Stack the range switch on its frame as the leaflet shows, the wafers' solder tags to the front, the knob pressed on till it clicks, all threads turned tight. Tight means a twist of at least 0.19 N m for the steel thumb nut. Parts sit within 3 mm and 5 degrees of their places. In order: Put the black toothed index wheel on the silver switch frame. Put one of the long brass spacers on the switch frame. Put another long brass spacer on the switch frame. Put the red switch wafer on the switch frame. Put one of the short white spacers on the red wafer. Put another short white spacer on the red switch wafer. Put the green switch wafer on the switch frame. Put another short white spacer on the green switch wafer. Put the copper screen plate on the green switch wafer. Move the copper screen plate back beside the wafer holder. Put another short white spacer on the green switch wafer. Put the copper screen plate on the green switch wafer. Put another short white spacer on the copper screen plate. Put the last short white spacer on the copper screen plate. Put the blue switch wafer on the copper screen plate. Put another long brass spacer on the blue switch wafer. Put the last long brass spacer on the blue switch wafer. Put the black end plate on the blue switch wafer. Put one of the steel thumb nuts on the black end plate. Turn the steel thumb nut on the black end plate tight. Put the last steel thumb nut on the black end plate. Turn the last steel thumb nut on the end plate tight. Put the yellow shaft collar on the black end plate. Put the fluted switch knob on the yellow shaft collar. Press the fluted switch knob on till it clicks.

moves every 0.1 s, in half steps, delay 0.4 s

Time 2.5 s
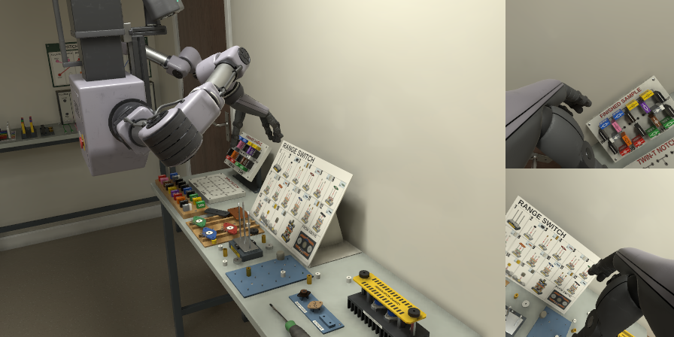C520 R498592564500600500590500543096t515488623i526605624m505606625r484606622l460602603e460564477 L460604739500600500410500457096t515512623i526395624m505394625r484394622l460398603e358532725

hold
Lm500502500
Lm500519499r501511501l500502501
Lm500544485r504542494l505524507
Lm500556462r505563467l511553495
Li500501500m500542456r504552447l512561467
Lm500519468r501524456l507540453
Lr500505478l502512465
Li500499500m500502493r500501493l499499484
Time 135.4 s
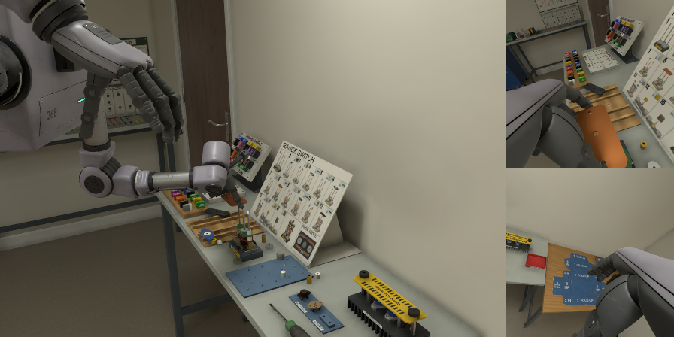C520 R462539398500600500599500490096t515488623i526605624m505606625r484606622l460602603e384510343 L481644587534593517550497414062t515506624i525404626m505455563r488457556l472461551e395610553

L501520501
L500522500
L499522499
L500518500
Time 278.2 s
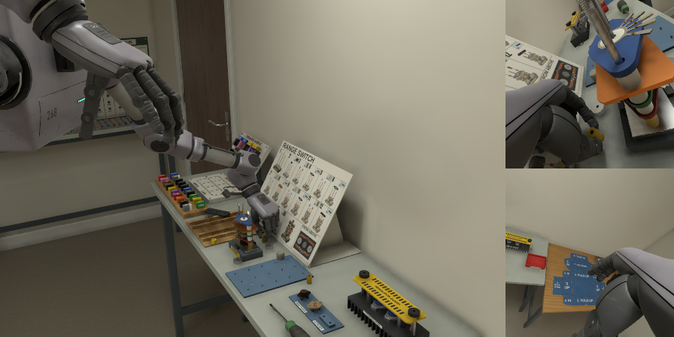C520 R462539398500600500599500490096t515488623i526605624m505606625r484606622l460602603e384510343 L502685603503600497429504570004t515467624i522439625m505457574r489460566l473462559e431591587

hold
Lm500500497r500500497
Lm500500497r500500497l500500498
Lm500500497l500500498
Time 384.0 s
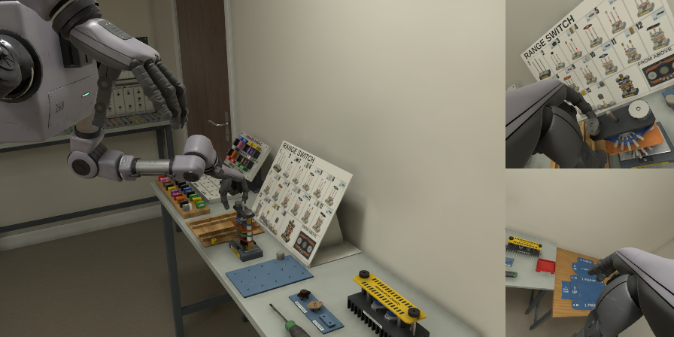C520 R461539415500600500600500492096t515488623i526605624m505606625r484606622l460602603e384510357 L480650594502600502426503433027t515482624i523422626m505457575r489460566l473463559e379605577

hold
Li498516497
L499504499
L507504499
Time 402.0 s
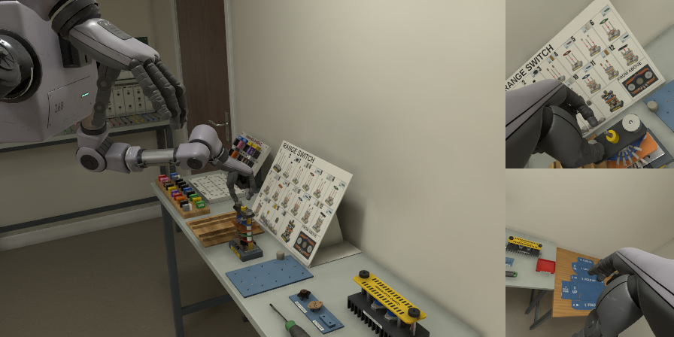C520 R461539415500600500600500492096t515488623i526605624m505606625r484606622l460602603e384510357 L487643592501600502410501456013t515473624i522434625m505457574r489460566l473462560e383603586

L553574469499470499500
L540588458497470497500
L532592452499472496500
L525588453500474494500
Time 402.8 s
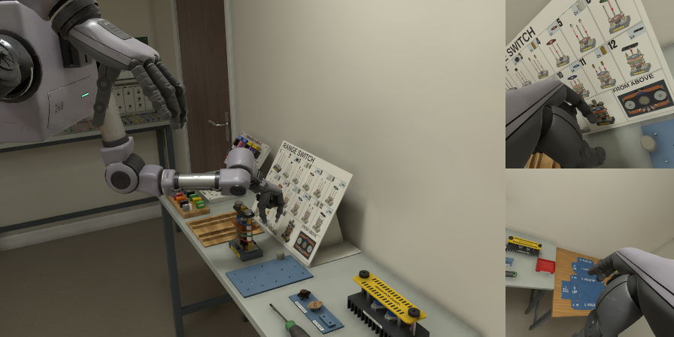C520 R461539414500600500600500492096t515488623i526605624m505606625r484606622l460602603e384510357 L509661583498600502432500427020t515478624i523429625m505457574r489460566l473462560e411611558

hold
hold
hold
hold
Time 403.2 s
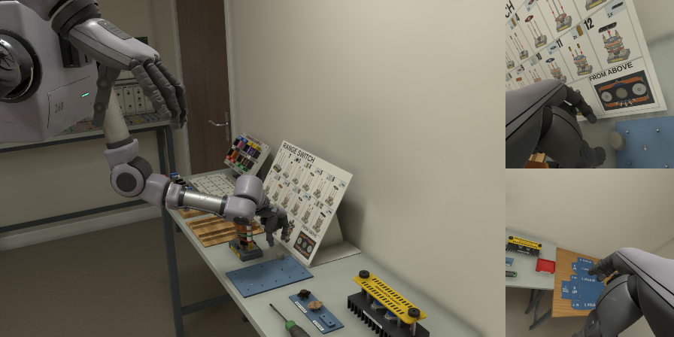C520 R461539414500600500600500492096t515488623i526605624m505606625r484606622l460602603e384510357 L512674576501600502443503418020t515478624i523429625m505457574r489460566l473462560e417610550

L501514499
L504526496
L507530493
L507530493
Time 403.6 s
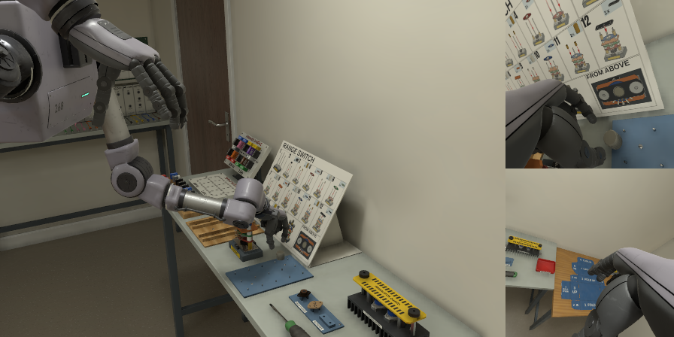C520 R461539414500600500600500492096t515488623i526605624m505606625r484606622l460602603e384510357 L512675575502600502443503418020t515478624i523429625m505457574r489460566l473462560e417610549

L506526495
L504520496
L504512499
hold
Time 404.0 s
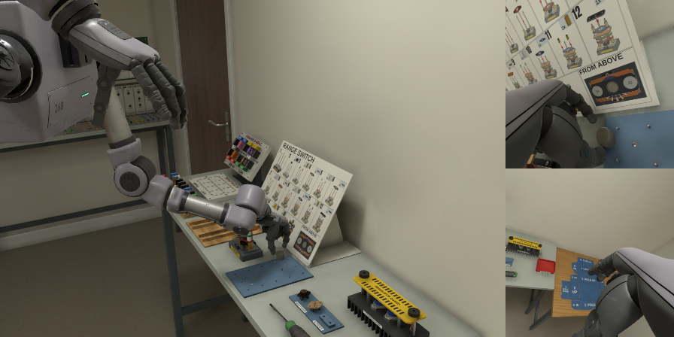C520 R461539414500600500600500492096t515488623i526605624m505606625r484606622l460602603e384510357 L513679574502600502443503418020t515478624i523429625m505457574r489460566l473462560e419609549

hold
Lt500498500i500501500
Lt500495500i499504500
Lt500495500
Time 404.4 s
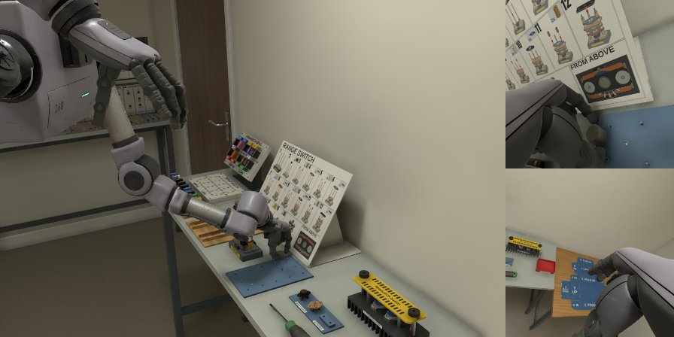C520 R461539414500600500600500492096t515488623i526605624m505606625r484606622l460602603e384510357 L514684574502600502443503418020t515478624i523429625m505457574r489460566l473462560e422609549

Lt500495500i499505500
Lt500496500i499505500
Lt500496500
Lt500496500i499505500
Lt501498499i500503499
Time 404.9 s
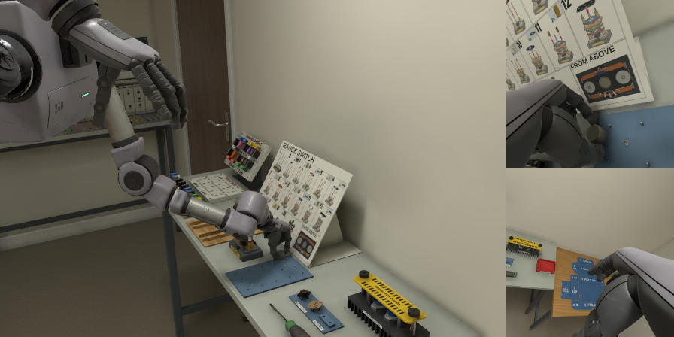C520 R461539414500600500600500492096t515488623i526605624m505606625r484606622l460602603e384510357 L514684574502600502443503418014t515474624i522432625m505457574r489460566l473462560e422609549

Lt501494498i499507498m500500498r500499499l500500498
Lt501489497i499510496m500500497r500500497
Lm500500497l500500497
Lt501488497i499511497m500500497r500500497
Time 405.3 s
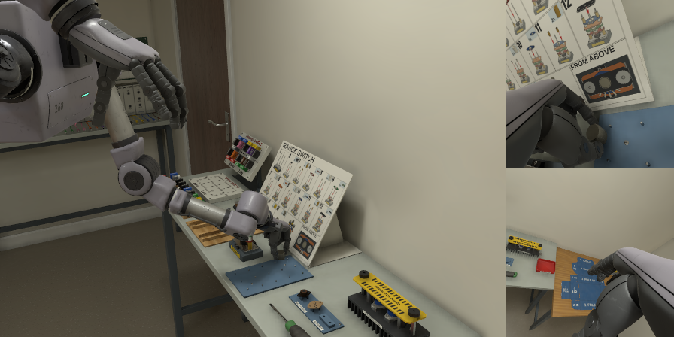C520 R461539414500600500600500492096t515488623i526605624m505606625r484606622l460602603e384510357 L514684574502600502443503418010t515471625i522436626m505457574r489460566l473462560e422609549

Lt502489497i499510497m500500497r500500497l500500498
Lt503489497m500500497l500500498
Lm500500497r500500497l500500498
L500496500
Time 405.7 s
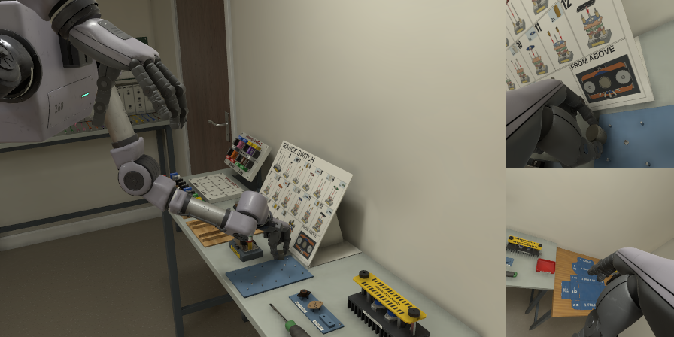C520 R461539414500600500600500492096t515488623i526605624m505606625r484606622l460602603e384510357 L514684574502600502443503418008t514470624i522437625m505457571r489460563l473462557e422609549

L501484499m500500497r500499497l500499498
L500466500
L496442504499508501500m500500497r500499498l500499498
L490422509500518503500
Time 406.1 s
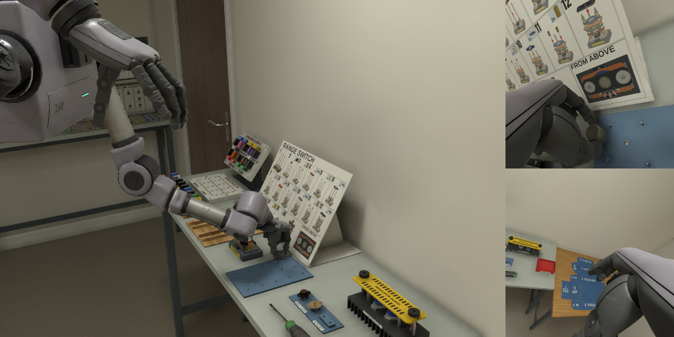C520 R461539414500600500600500492096t515488623i526605624m505606625r484606622l460602603e384510357 L514684574502600502443503418008t514470624i522437625m505456567r489460559l473462555e422609549

L481408517500528503500
L473404521501536504500m500499499r500498499l500499498
L468402524503540503500
L465410524501538501500
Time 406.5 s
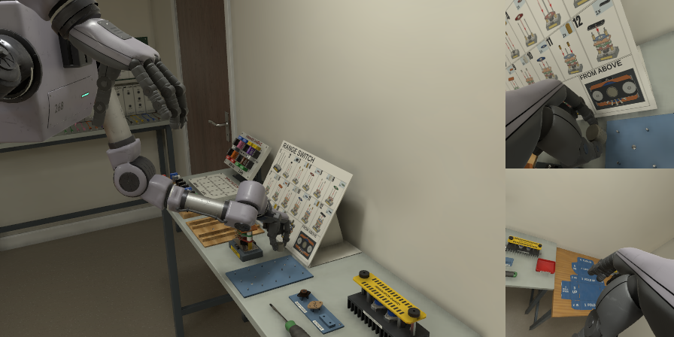C520 R461539414500600500600500492096t515488623i526605624m505606625r484606622l460602603e384510357 L513674574501600502439502420008t514470624i522437625m505456564r488459557l473461553e419609549

L456416526501538501500
L446426530501540501500
L436446531497538500500
L430468533496534498500
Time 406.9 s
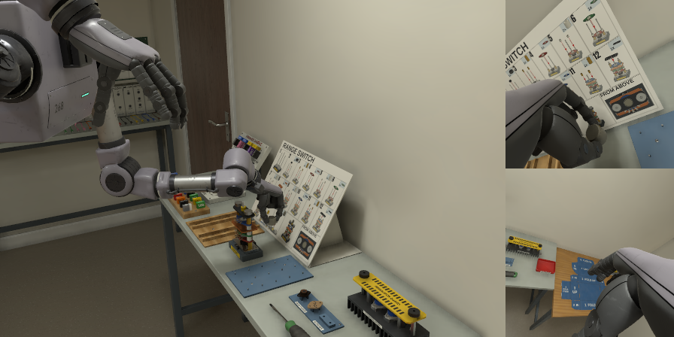C520 R461539414500600500600500492096t515488623i526605624m505606625r484606622l460602603e384510357 L507654578500600503421502438009t514470624i522437625m505456563r488457556l472460551e408611555

L442490531496526498500
L456502523496518498500
L478504512499510499500
hold
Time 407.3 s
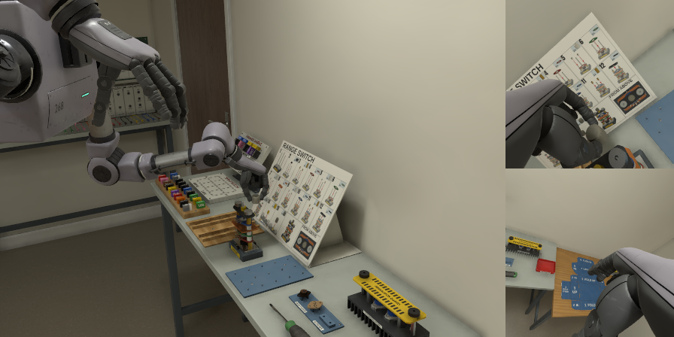C520 R461539414500600500600500492096t515488623i526605624m505606625r484606622l460602603e384510357 L497641584501600503408502460009t514470624i522437625m505456563r488457556l472460551e394609573

hold
L501500501
Lt504489497i499511496
L499506499499500499500
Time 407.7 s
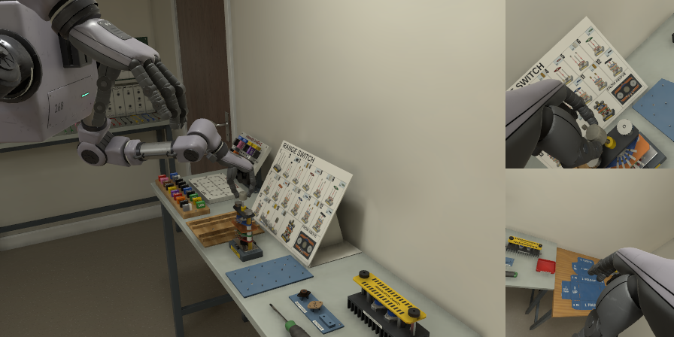C520 R461539415500600500600500492096t515488623i526605624m505606625r484606622l460602603e384510357 L487640589502600501403503474009t514470624i522437625m505456563r488457556l472460551e382600591

L499510496
L499514496500500497500
L501514499
L500516500
L499518501
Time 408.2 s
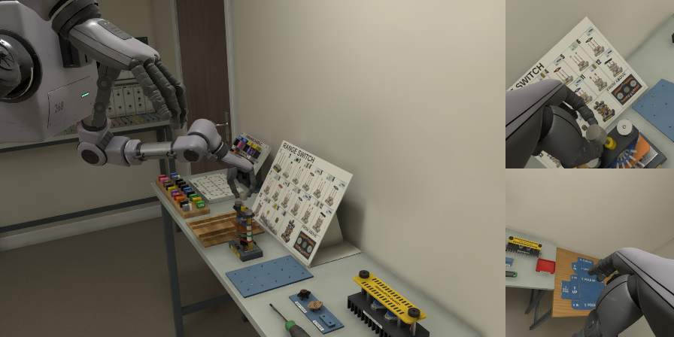C520 R461539414500600500600500492096t515488623i526605624m505606625r484606622l460602603e384510357 L488641589503600501404503474009t515470624i522437625m505456563r488457556l472460551e381600591

L497514500
hold
hold
Lt501492498i499507498
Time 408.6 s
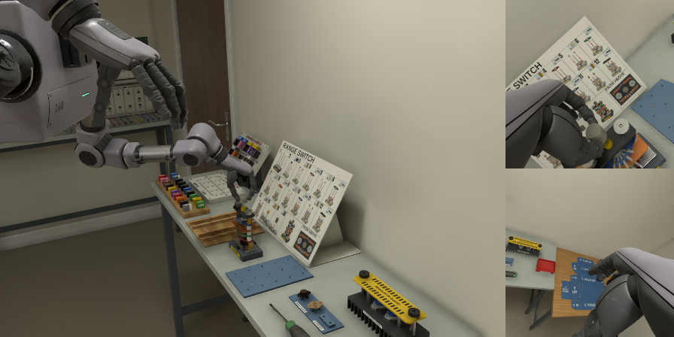C520 R461539415500600500600500492096t515488623i526605624m505606625r484606622l460602603e384510357 L488643588504600501404504474008t516470624i522437625m505456563r488457556l472460551e381601589

Lt501497499i500502499
Lt500501500i500499500
hold
Lt500501500i500499500
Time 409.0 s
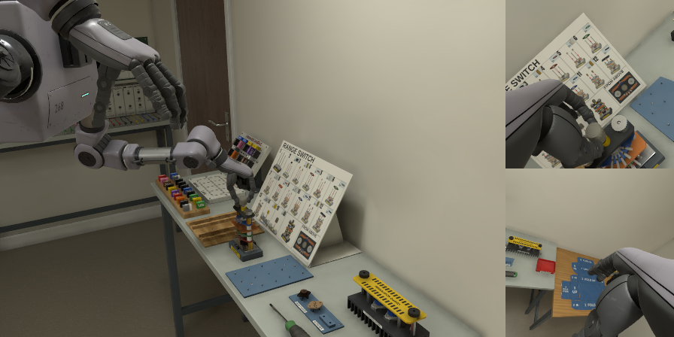C520 R461539415500600500600500492096t515488623i526605624m505606625r484606622l460602603e384510357 L487645588504600501404504474008t516470624i522438625m505456563r488457556l472460551e380601588

hold
Lt500503500i500497500
Lt501504500
Lm500500501
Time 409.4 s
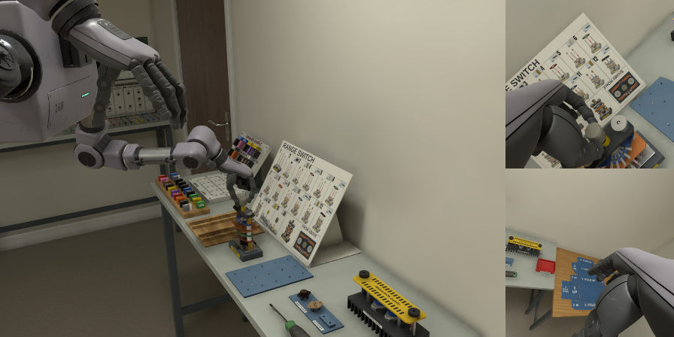C520 R461539414500600500600500492096t515488623i526605624m505606625r484606622l460602603e384510357 L487645588504600501404504474011t515471624i522436625m505456563r488457556l472460551e380601588

Lt500502500i500498500m500501505r500502504l500501504
L500498500t499501500m500502507r500501505
L500482500t499501500i500498500m500501507r500501505l500501505
L500468500i500498501m500500506r500501506l500501505
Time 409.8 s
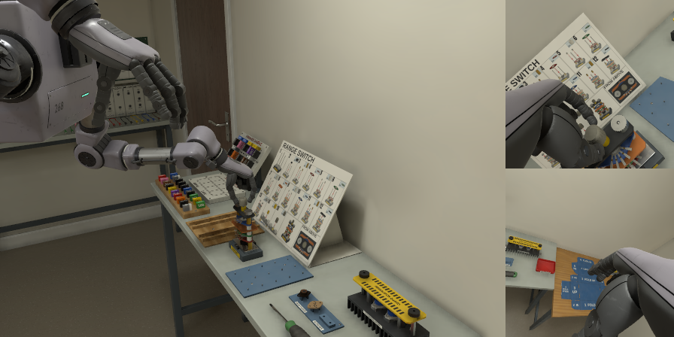C520 R461539414500600500600500492096t515488623i526605624m505606625r484606622l460602603e384510357 L487645588504600501404504474014t515474624i522434625m505456563r488457556l472460551e380601588

L500470500502500496500m500499504
L497480500503500489500r500501504l500501503
L494486500505500482500m500500502
L492488500507498475500m500500501
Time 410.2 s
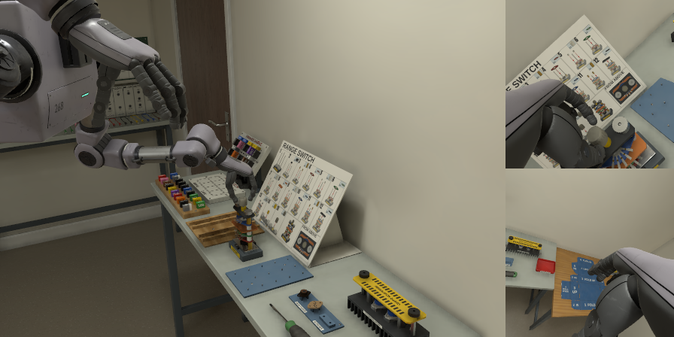C520 R461539414500600500600500492096t515488623i526605624m505606625r484606622l460602603e384510357 L487643588504600501404504474017t515476624i522432625m505457570r488458561l473461555e380601589

L492492500505500476500
L493496498504500483500
L497496500503500489500
L499500499502500496500
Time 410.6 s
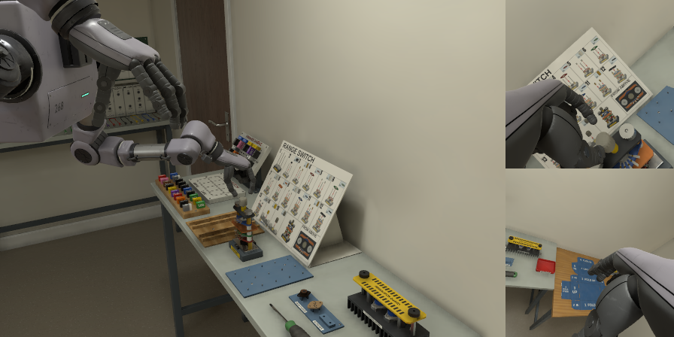C520 R461539415500600500600500492096t515488623i526605624m505606625r484606622l460602603e384510357 L487638588514599504405514474018t515476624i522430626m505457574r489460565l473462559e377599590

L500500500
hold
hold
Lt515496501i501490501m500500506r500501502
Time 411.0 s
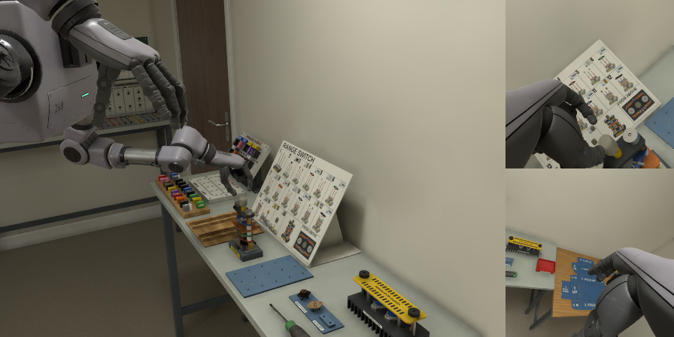C520 R461539414500600500600500492096t515488623i526605624m505606625r484606622l460602603e384510357 L486637588525597507407526474018t515476624i522430626m505457574r489460566l473462559e371598588

Lt540475493i503465497m500489532r500501516l500501507
Lt551455477i506442484m500447551r499475548l499491530
Lt537440461i506444476m500403529r494423547l491454544
Lt502440456i504461475m500402495r492402519l485424526
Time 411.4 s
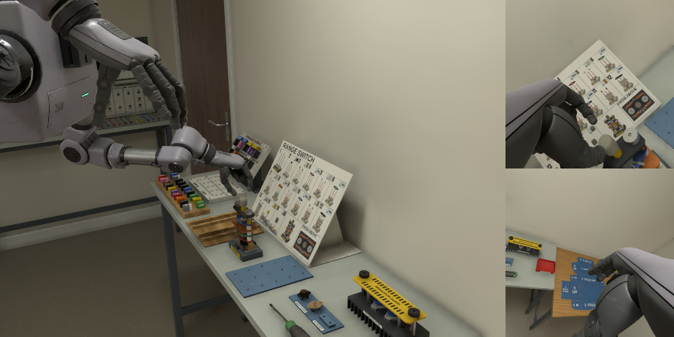C520 R461539414500600500600500492096t515488623i526605624m505606625r484606622l460602603e384510357 L486637588525597507407526474018t515476624i523430626m505457574r489460566l473462559e371598588

Lt488461471r493422489l485429500
Lt488483488i501496496m500486491l491460485
Lt494498500i499508508m500507506r499490491
Lt496513509i496539526m500548521r502519511l500501501
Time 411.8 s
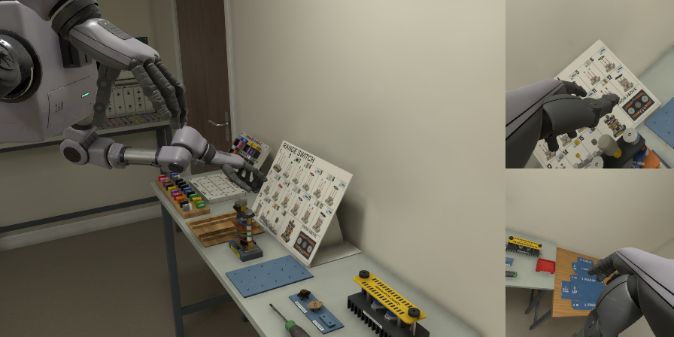C520 R461539414500600500600500492096t515488623i526605624m505606625r484606622l460602603e384510357 L486637588525597507407526474033t572426596i529370609m505387625r486415621l469440600e371598588

Lt489527512i493570527m500589500r507570513l508538513
Lt478540509i492580515m500589467r508596480l515572495
Lt468544498i495555502m500557452r506576454l514571471
Lt474533494r502533452l508541460
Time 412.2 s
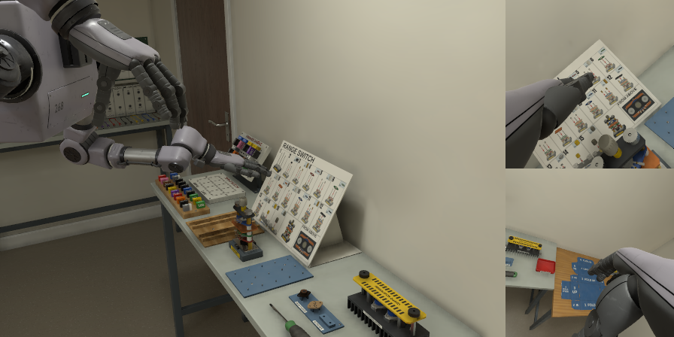C520 R461539414500600500600500492096t515488623i526605624m505606625r484606622l460602603e384510357 L486637588525597507407526474024t558399577i529364605m505357612r480360603l457383591e371598588

Lt485519496m500504489r500505476
Lt492506495i500499500m500501494r500500492
Lt493503495i500497501r500500497l500500495
L500508500t494503496i500497501l500500496
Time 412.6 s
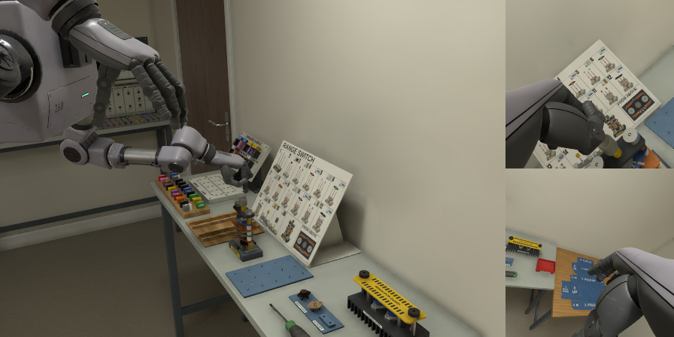C520 R461539414500600500600500492096t515488623i526605624m505606625r484606622l460602603e384510357 L486637588525597507407526474000t533443587i521448626m505455583r489459581l473459580e371598588

L500516500t494503495i500494503r500500499
L499518501t494503497
L499516501t494503496
L499512501
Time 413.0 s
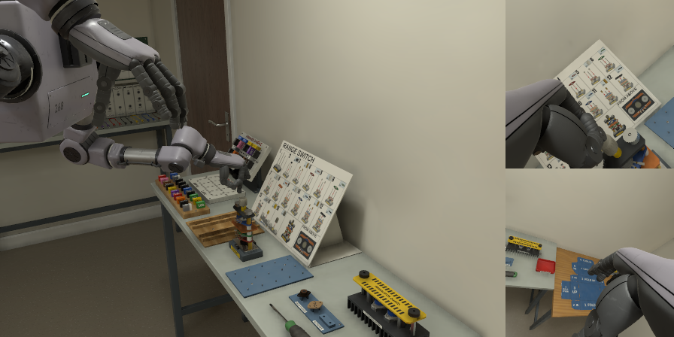C520 R461539414500600500600500492096t515488623i526605624m505606625r484606622l460602603e384510357 L486637588525597507407526474000t530454586i520461621m505456575r489460567l473463562e371598588

Lt497500497i500496502
Lt497499498
hold
hold
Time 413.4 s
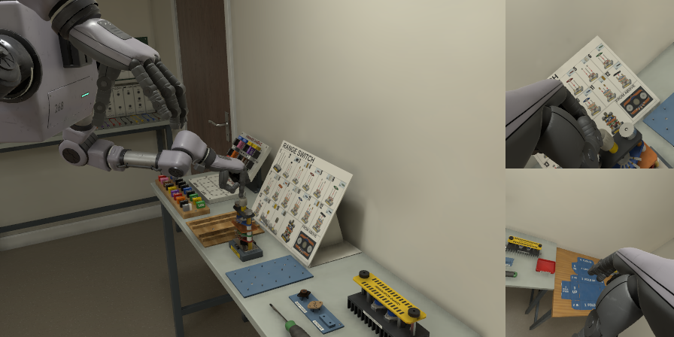C520 R461539414500600500600500492096t515488623i526605624m505606625r484606622l460602603e384510357 L486641588525597507407525474000t525457582i520455624m505456574r489460566l473463560e370598587

L501504501
L501508501t499499500i500499500
L500510500
L497512500
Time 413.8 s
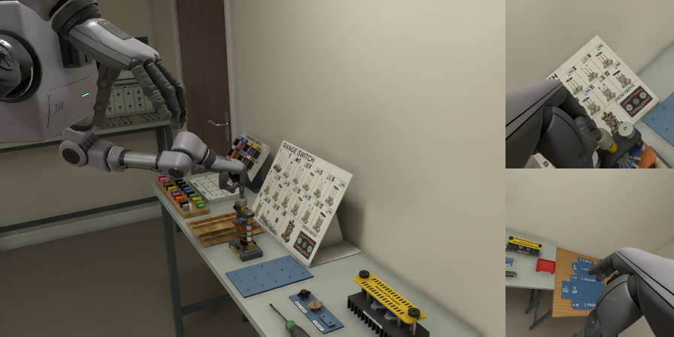C520 R461539414500600500600500492096t515488623i526605624m505606625r484606622l460602603e384510357 L486641588525597507407526474000t522457581i520454624m505456574r489460566l473463560e370599587

hold
hold
L497514500
L497516500
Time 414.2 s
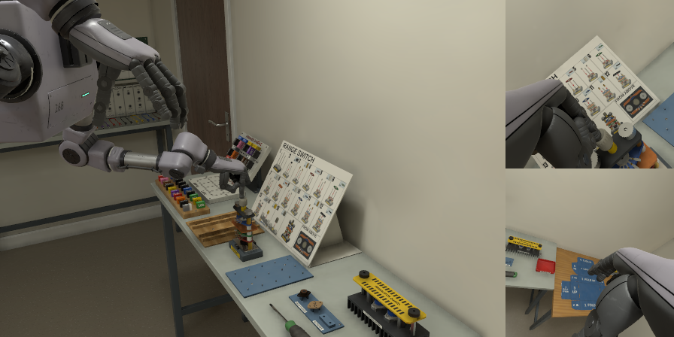C520 R461539415500600500600500492096t515488623i526605624m505606625r484606622l460602603e384510357 L487641588525597507407526475000t521457580i520455623m505456574r489460566l473463560e370599586

hold
Li501494502
hold
Li501493502
Li500495502
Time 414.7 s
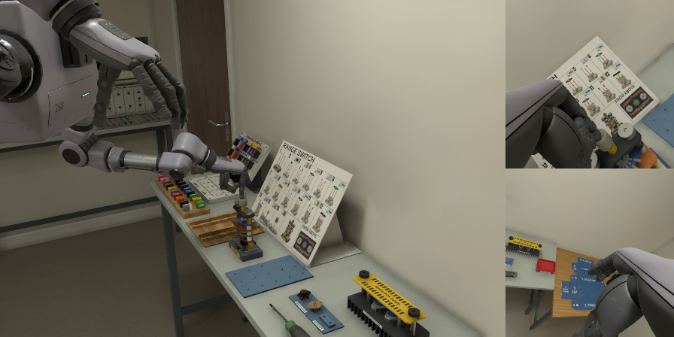C520 R461539415500600500600500492096t515488623i526605624m505606625r484606622l460602603e384510357 L487641588526596507407527475000t521457580i520456623m505456574r489460566l473463560e370599586

L496518501
L496520501
Li500495502
hold
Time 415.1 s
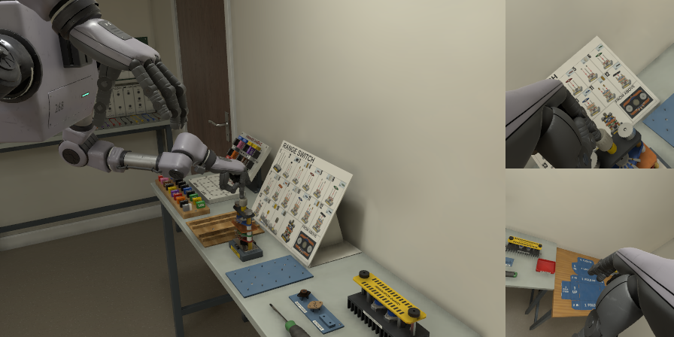C520 R461539415500600500600500492096t515488623i526605624m505606625r484606622l460602603e384510357 L487641588526596507407527475000t521457580i520455624m505456574r489460566l473463560e370599586

Li500494502
hold
hold
L496522501
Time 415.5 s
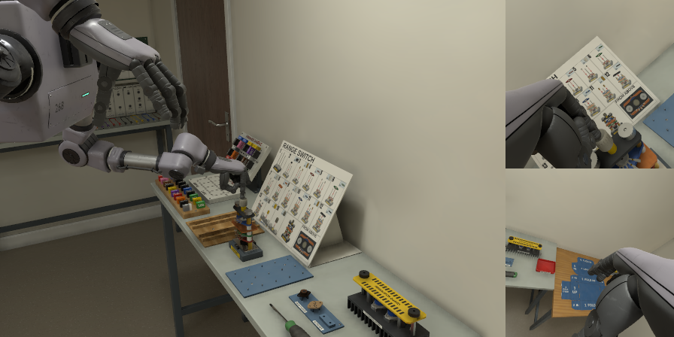C520 R461539415500600500600500492096t515488623i526605624m505606625r484606622l460602603e384510357 L487641588526596507407527475000t521456580i520454624m505456574r489460566l473463560e370599586

L494526503i501494502
Li501493502
hold
L496520501i501492502
L496512501
L497506500
L499500501i501491503
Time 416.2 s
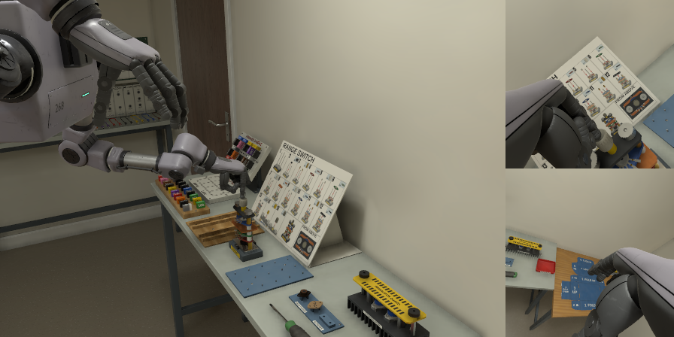C520 R461539415500600500600500492096t515488623i526605624m505606625r484606622l460602603e384510357 L487641588527596506407527475000t521456580i520454624m505456574r489460566l473463560e370599586

L500494500
L500488500
L500478500i500502499
L500472500i499506498
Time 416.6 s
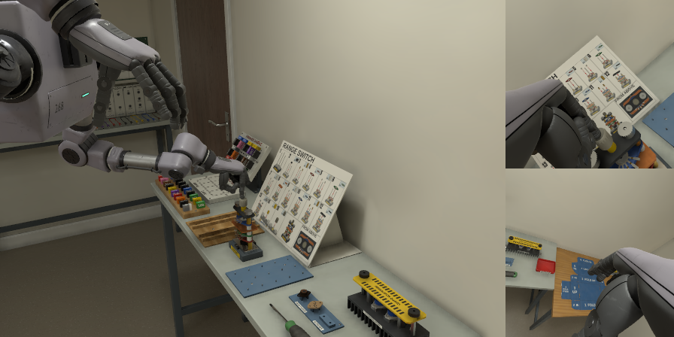C520 R461539415500600500600500492096t515488623i526605624m505606625r484606622l460602603e384510357 L486641588525597506407526475000t521456580i520453624m505456574r489460566l473463560e370599586

L500480500i499506498
Li500504499
hold
hold
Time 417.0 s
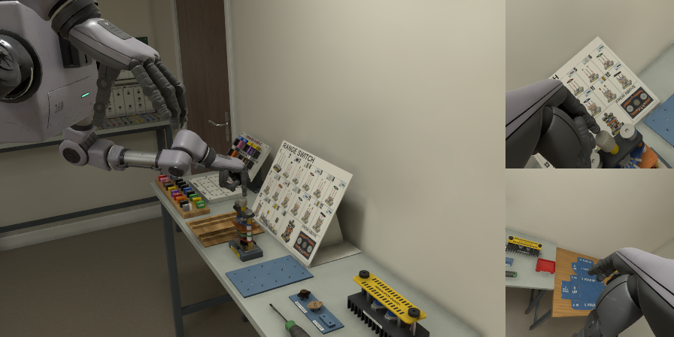C520 R461539414500600500600500492096t515488623i526605624m505606625r484606622l460602603e384510357 L486639588525597507407526474000t521456580i521446627m505456574r489460566l473463560e370598588

hold
hold
Lt500500507i501491502
Lt498508529i502477505
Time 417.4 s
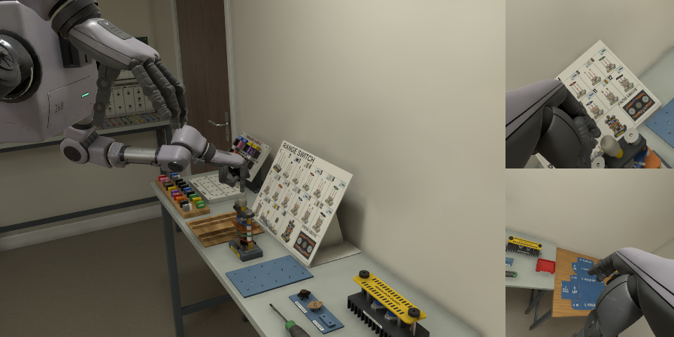C520 R461539414500600500600500492096t515488623i526605624m505606625r484606622l460602603e384510357 L486636588525597507407526474000t521456580i520452625m505456574r489460566l473463560e370597589

Lt495532542i504457503
Lt495551535i505450499
Lt497546517
Lt499529501i502479496
Lt500512497
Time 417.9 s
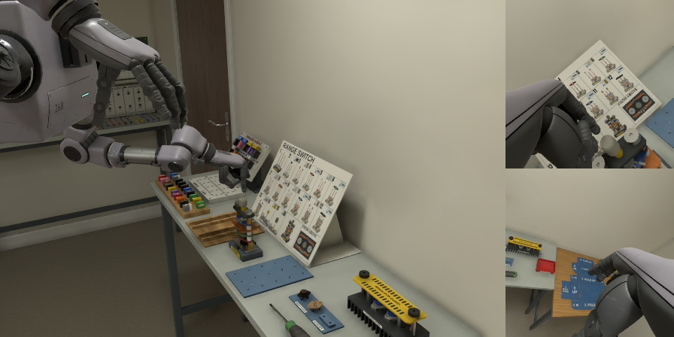C520 R461539414500600500600500492096t515488623i526605624m505606625r484606622l460602603e384510357 L486636588525597507407526474000t520458598i521440628m505456574r489460566l473463560e370597589

hold
hold
Li500499500
hold
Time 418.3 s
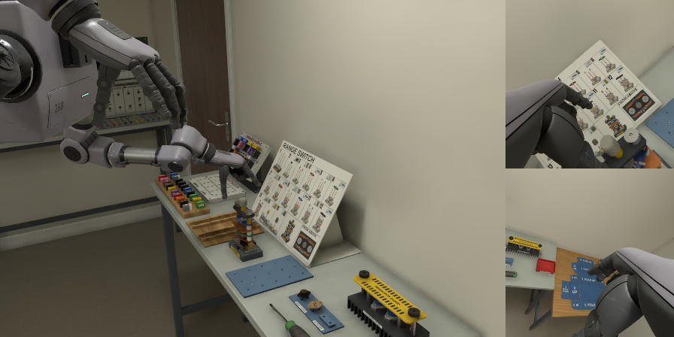C520 R461539414500600500600500492096t515488623i526605624m505606625r484606622l460602603e384510357 L486636588525597507407526474067t515509624i526398625m505456574r489460566l473463560e370597589

Lt500493502i500504501
L503502500498500504500t499489502i499508501
L504506502497500508500t499486501i499510500
L506508500497500511500t500487500i500507499
L506510500496500514500t500489500
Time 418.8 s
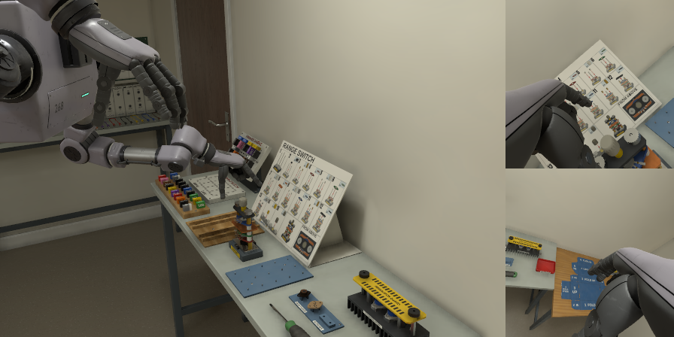C520 R461539414500600500600500492096t515488623i526605624m505606625r484606622l460602603e384510357 L486636588525597507407526474071t515512623i526396625m505456574r489460566l473463560e370597589

L504510499496500514500t500490500i499504499
L506508500498500515500t500490500i499507500
L504510502496500517500t500489500i499510500
L506510500496500514500t500490500i499511500
